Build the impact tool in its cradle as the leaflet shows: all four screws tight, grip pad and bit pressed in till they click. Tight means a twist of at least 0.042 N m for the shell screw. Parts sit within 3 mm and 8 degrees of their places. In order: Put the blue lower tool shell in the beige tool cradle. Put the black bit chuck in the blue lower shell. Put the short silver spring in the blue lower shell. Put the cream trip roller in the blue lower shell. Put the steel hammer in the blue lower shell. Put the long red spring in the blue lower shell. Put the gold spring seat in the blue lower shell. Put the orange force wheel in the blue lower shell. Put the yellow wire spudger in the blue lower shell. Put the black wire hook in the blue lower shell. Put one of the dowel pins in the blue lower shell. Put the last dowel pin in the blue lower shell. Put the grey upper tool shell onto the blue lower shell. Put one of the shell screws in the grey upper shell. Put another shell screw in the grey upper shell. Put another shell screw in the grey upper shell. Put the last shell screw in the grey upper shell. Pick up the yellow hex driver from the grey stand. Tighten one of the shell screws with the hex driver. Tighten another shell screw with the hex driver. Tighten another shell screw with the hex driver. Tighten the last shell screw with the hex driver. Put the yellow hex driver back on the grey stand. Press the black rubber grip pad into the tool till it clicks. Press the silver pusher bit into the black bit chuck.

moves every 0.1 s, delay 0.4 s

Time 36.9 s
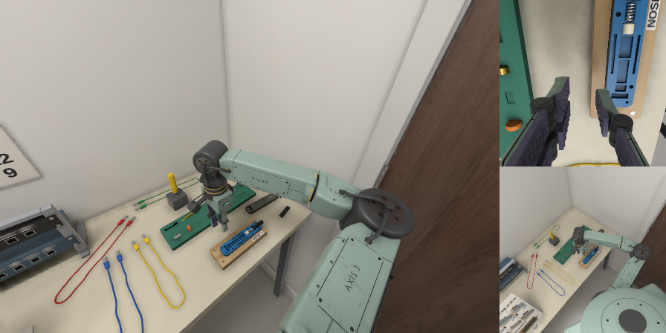C535 R476622345500600500567500425026e558571309

R460513499500499500500
R478519499
R492520500
hold
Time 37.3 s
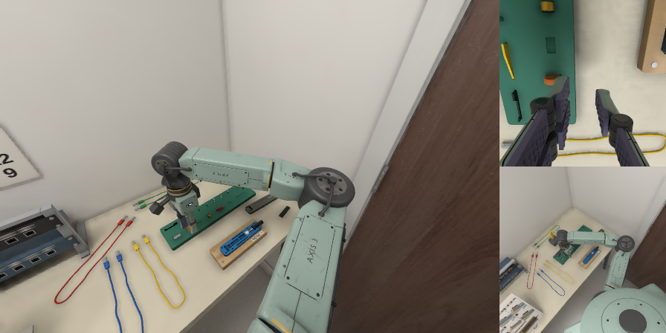C535 R452623345500600500567500426026e539569323

R500503500
hold
hold
hold
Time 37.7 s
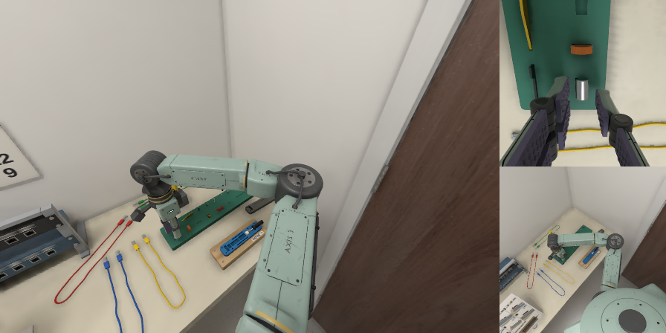C535 R440630345501600499568499427026e529572328

R500504500
R501508500
R501510500
R500508501500499500500
R500505500
